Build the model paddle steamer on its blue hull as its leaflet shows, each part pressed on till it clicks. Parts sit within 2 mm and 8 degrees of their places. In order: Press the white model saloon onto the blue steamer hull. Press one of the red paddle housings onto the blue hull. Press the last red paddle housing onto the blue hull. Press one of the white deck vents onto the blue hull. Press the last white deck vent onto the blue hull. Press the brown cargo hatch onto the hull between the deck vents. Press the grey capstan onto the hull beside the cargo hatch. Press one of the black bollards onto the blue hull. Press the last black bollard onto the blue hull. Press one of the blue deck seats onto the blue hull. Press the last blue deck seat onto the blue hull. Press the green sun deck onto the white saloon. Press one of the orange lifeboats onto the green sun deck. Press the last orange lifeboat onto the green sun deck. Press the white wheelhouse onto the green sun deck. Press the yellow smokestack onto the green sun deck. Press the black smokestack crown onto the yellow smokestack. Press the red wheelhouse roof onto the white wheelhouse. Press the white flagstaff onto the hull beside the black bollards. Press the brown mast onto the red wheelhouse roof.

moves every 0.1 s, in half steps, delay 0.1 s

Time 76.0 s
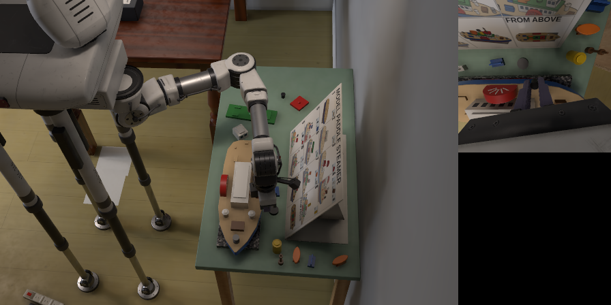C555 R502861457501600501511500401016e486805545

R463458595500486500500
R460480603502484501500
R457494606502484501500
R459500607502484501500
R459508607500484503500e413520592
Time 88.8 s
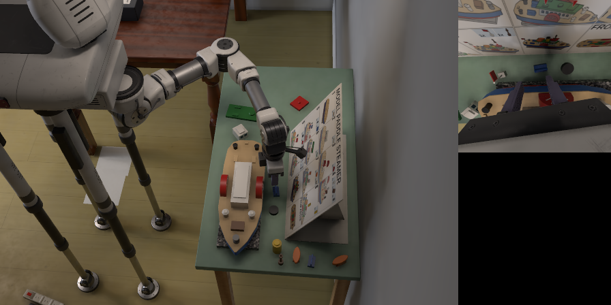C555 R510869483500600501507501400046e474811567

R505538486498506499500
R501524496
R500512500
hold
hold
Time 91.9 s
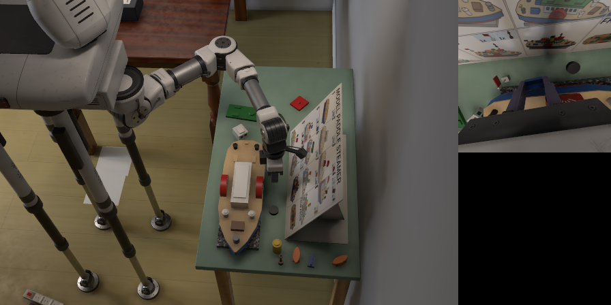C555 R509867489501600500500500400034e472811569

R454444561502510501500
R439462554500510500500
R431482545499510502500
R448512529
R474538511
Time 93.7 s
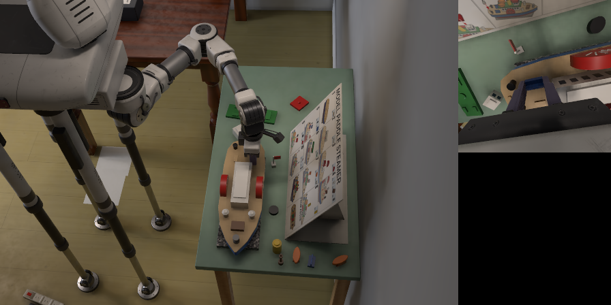C555 R494867503500600501489501401034e456810584

R500510500e499510502
R500508500e499510502
Re499506502
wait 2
R500504500500500500514
R500500500500500500504
hold
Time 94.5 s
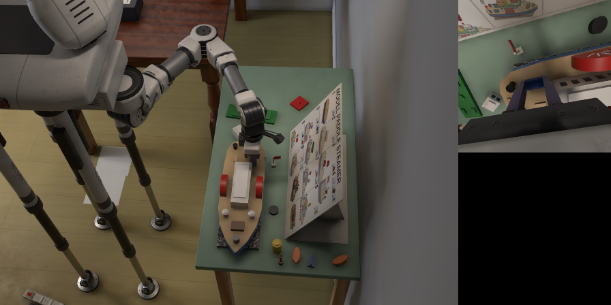C555 R494868503500600500489500401034e456811584

hold
hold
hold
R500500500
hold
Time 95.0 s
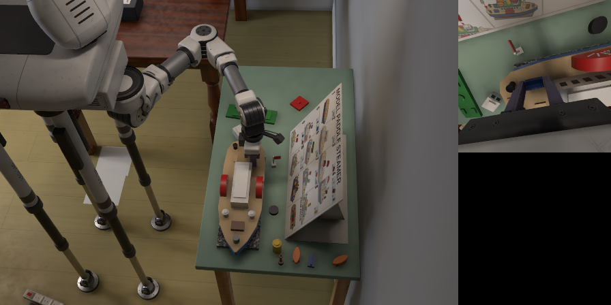C555 R494868503500600500489500401038e456811584

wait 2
R500486500
R500470500
R500444497
R497426490500498500500
R490428460500486500500
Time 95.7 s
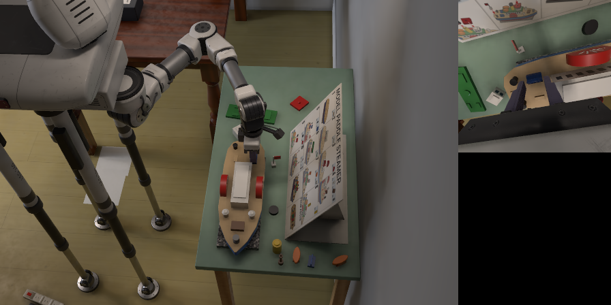C555 R494860503500600500489500401038e456808584

R484446425500474500494
R484468402500466500500e572474432
R489482396500462500500e574478423
R495492398500460500500e570486418
R499498402500460500500e562484414
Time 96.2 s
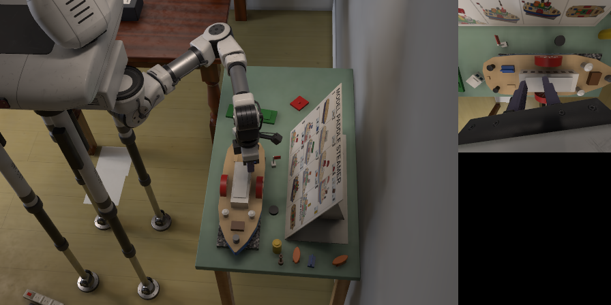C555 R491849482501600501516501401032e470799571

R508500406500460500500e555488414
R514500408498460499500e547486415
R520502410497460500500e540492417
R528506413497462500500
R534514418498462499500
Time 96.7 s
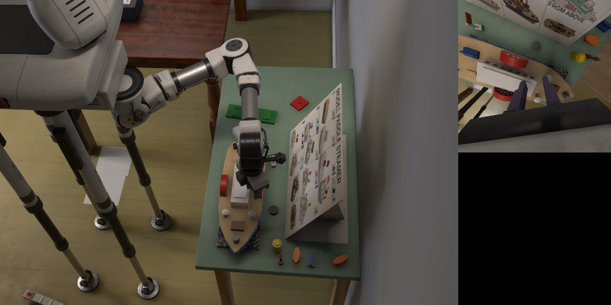C555 R494849458500600501550501413032e484796549

R542520421498460499500
R548526423500460500500
R556528427500462500500
R562530432500462497500
R570532435500460497500
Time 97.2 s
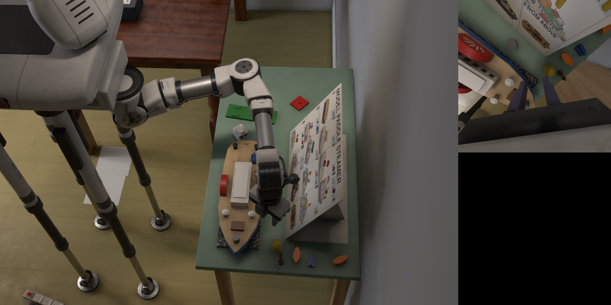C555 R506855438500600501576501435032e490797528

R576536440498460499500
R582540442498462499500
R584550448498464499500
R581556453498466499500
R569556465500472497500
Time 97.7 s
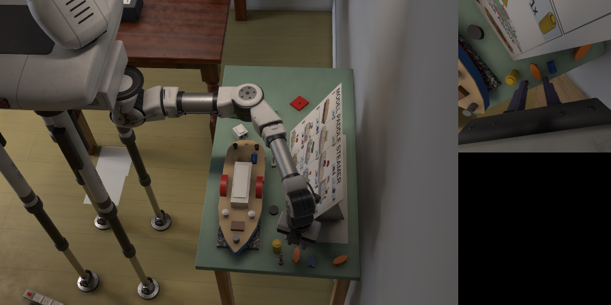C555 R526866423499600501594501465032e492802507

R553548477500480497500
R528536489
R511524498
R502512501
hold
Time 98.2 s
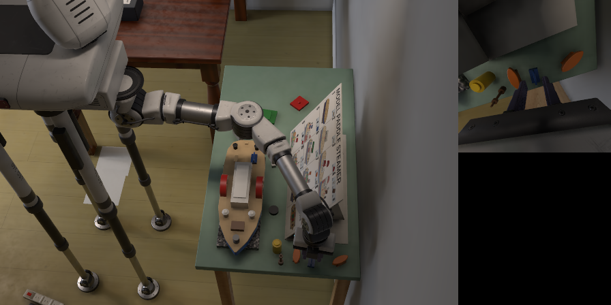C555 R535875418500600501597500477032e491808496

hold
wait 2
R502510501
R503522502
R503534502
R502538501
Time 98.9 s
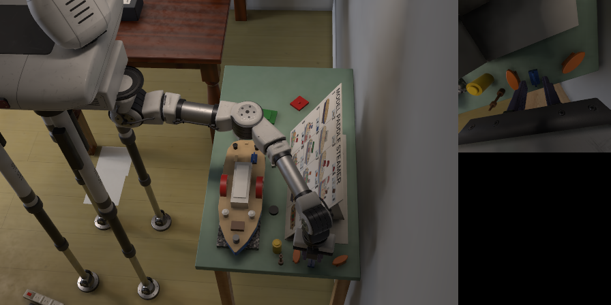C555 R535878419500600501597500476032e491810496

R498530499
R498516499
R500506500
hold
hold
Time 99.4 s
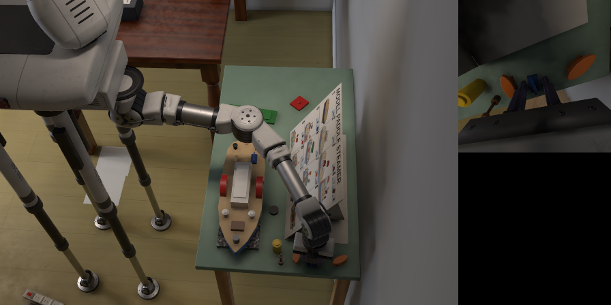C555 R535884419500600501597500476032e491813496

R500500500500500500478
hold
hold
hold
hold
hold
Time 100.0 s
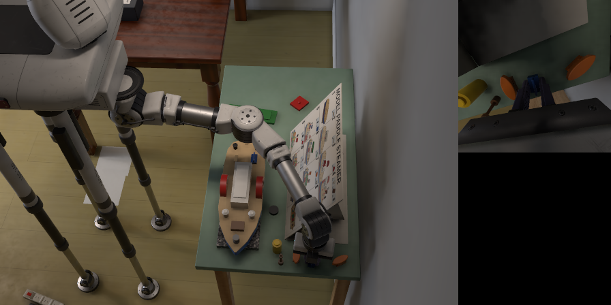C555 R535884419500600501597500476020e491813496

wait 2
R499482502
R495460504
R490430510
R485412516
R481398521
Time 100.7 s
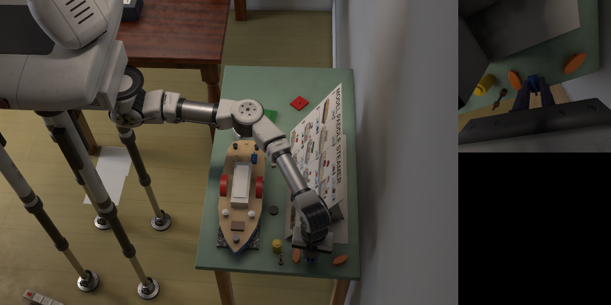C555 R534874420501600500597499477020e491809498

R475398526500498500500
R458420546e502464567
R439450567500496503500
R429476584500496503500
R427490590500496503500
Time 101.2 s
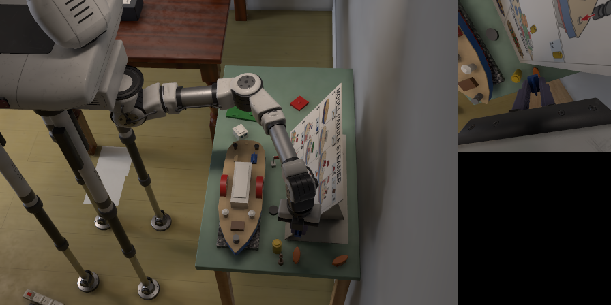C555 R523854432501600500598499479020e492798514

R428496591502496501500
R430496592502496501500
R432496594500496503500
R434496598500494503500
R435498599
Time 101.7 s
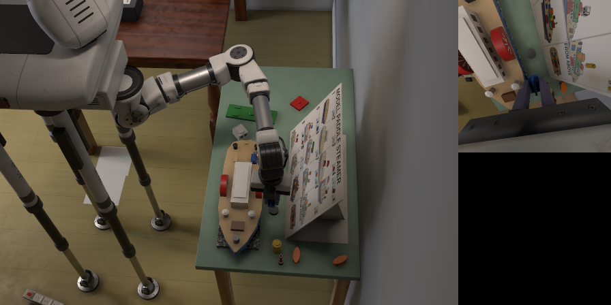C555 R505852455501600500598499482020e487795541

R438498598502496501500
R441498598502496501500
R443500602500496503500
R446502605500494503500
R449508604
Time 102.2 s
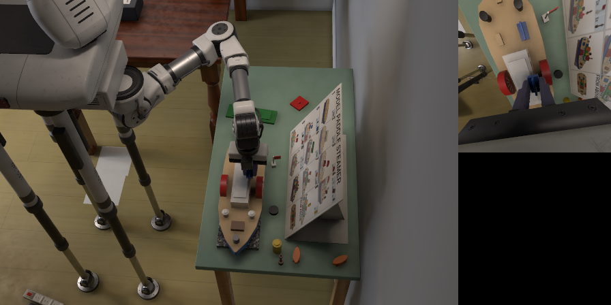C555 R489851481501600500599499486020e473794567

R451520601500496500500e408522588
R456534595499496502500e406534577
R471548568
R485554539502498501500
R494544515
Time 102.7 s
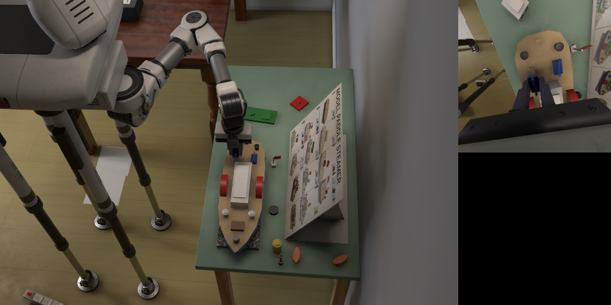C555 R479859503500600500599500489020e451800588

R498528503
R500512500
hold
hold
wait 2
R500506500
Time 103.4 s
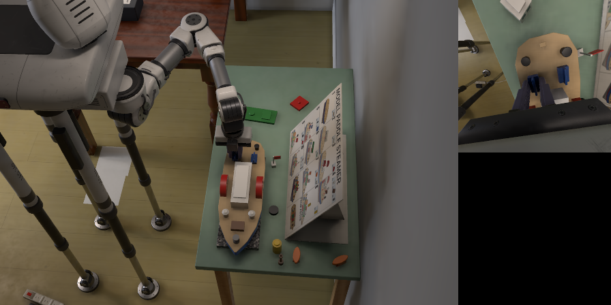C555 R479864504500600501599500489020e449803589

R502512501498500499500
R502514501
R500514500
R500512500
R500510500
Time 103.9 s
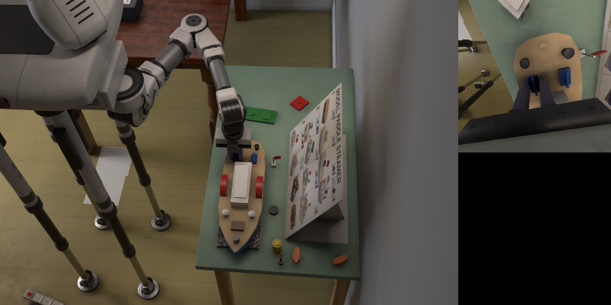C555 R479867504501600500599499489020e449804589

R500508500
R500508500
hold
hold
R500504500500500500514
R500500500500500500510
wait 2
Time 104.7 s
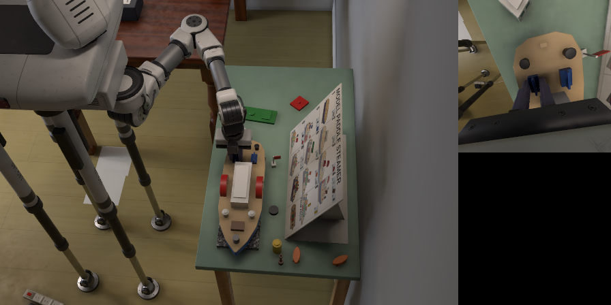C555 R479868504501600500599499489020e449805589

hold
hold
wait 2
R502486501
R502470504500498500500
R502456517500490500500
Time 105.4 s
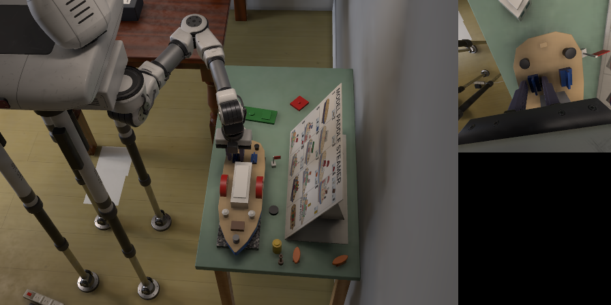C555 R479867504501600500599499489030e449804589

R505450529500478500540
R509458544500470500500
R511474551500464500500
R513492555500462500500
R512502557500460500500e453508519
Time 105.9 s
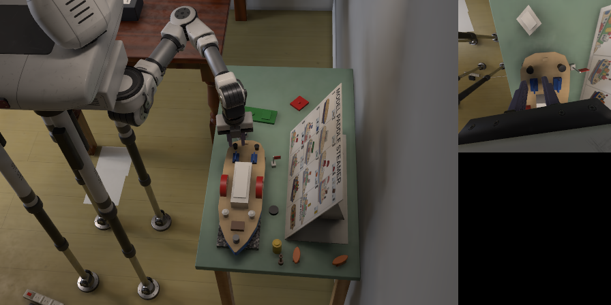C555 R481857513501600500600499509030e440799594

R512506557499460502500
R512506557500462500500
R513508555502462501500
R513510555502462501500
R513510555500462500500
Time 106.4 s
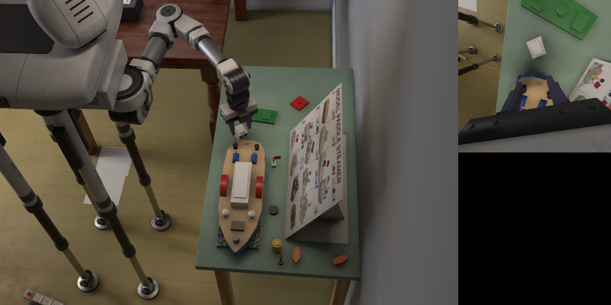C555 R484858527501600500590500543055e428800599

R512512557500462500500
R512512557500460500500
R512512557500460500500
R513510555500462500500
R512510554500462500500
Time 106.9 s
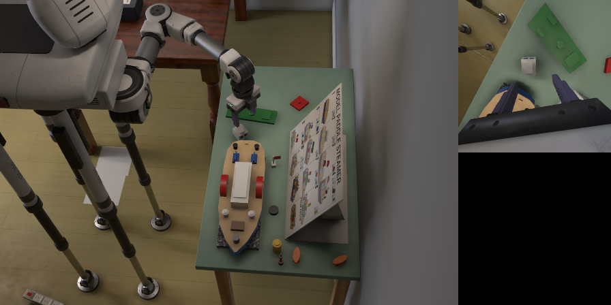C555 R487861542500600499570500572070e418801601

R512512554500462500500
R512518557503462500500
R512534557503462500500
R512552554500462500500e485532504
R510556543500470500500
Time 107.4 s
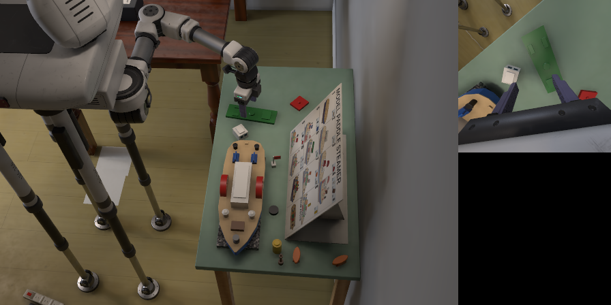C555 R490866557500600500541500591070e412803602

R507550533500478500500
R504536518500488500500
R502524507
R500512500
hold
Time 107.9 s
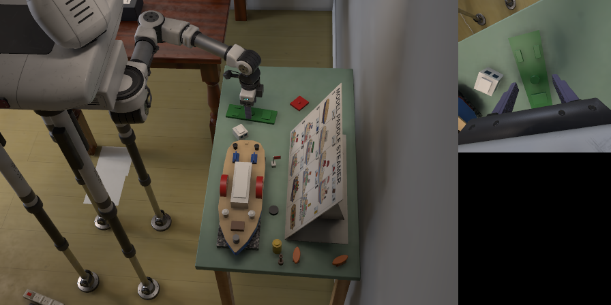C555 R492877564500600499525501597070e411809602

hold
hold
hold
R500508500
R501516498
R501524498
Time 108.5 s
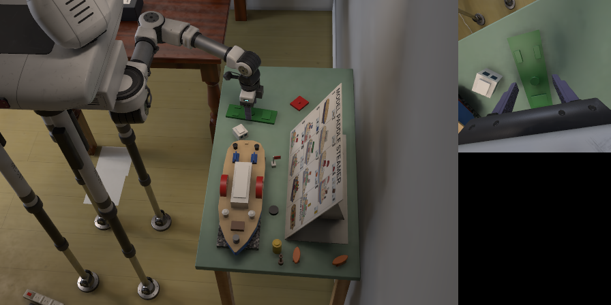C555 R491879564500600500525500597070e411810602

R500526500
R500522500501500498500
R500512500
R500506500
hold
